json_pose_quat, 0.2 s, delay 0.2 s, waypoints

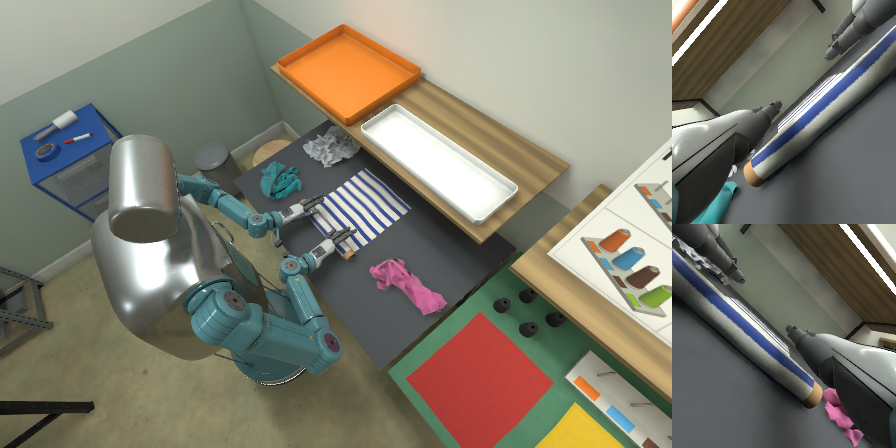R 429 -95 11, 47 0 -88, 88 0 47, 30, tips 56 104 74, 27 143 97, 4 153 102. L 429 95 11, 47 0 -88, -88 0 -47, 29, tips 56 -104 74, 27 -144 97, 4 -153 102. Base. Camera 243 -579 1073, 20 47 -86, 80 -59 -13
{"right": {"position": [0.429, -0.095, 0.011], "rotation": [0.172, 0.684, 0.688, 0.172], "gripper": 0.030, "thumb": [0.056, 0.104, 0.074], "index": [0.027, 0.143, 0.097], "middle": [0.004, 0.153, 0.102]}, "left": {"position": [0.429, 0.095, 0.011], "rotation": [0.169, -0.687, 0.686, -0.171], "gripper": 0.029, "thumb": [0.056, -0.104, 0.074], "index": [0.027, -0.144, 0.097], "middle": [0.004, -0.153, 0.102]}, "base": [0.000, 0.000, 0.000]}

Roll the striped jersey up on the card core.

{"right": {"position": [0.428, -0.095, -0.001], "rotation": [0.168, 0.684, 0.690, 0.168]}, "left": {"position": [0.428, 0.095, 0.000], "rotation": [0.166, -0.688, 0.686, -0.169], "gripper": 0.030, "thumb": [0.055, -0.105, 0.074], "index": [0.027, -0.143, 0.097]}, "base": [0.001, 0.000, 0.000]}
